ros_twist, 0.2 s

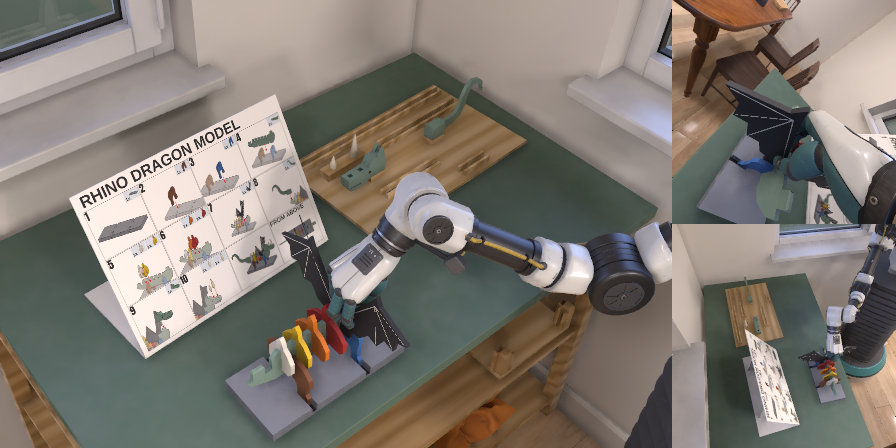R 648 -148 132, 14 -8 -99, 74 67 5, 6, tips 15 36 124, 24 57 125, 6 57 125, -10 43 56, -22 42 51. Base. Camera 682 698 1152, 0 -72 -70, -100 -3 3

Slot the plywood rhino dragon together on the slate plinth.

twist: {linear: {x: 0.000, y: 0.000, z: 0.000}, angular: {x: 0.00, y: 0.00, z: 0.00}}
gripper: {position: 0.012}
thumb: {thumb_x: 0.000, thumb_y: -0.008, thumb_z: 0.001}
index: {index_x: 0.001, index_y: 0.009, index_z: 0.000}
middle: {middle_x: 0.000, middle_y: 0.007, middle_z: 0.001}
ring: {ring_x: 0.000, ring_y: 0.000, ring_z: 0.000}
little: {little_x: 0.000, little_y: 0.000, little_z: 0.000}
cmd_vel: {linear: {x: 0.000, y: 0.000}, angular: {z: 0.00}}
